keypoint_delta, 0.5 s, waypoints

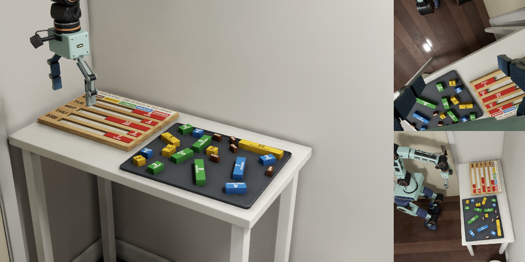R -316 602 1350, 0 100 0, -73 0 69, 138. Base. Camera 845, 1 46 89, 100 -1 0

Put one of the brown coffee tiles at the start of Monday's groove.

B524495500
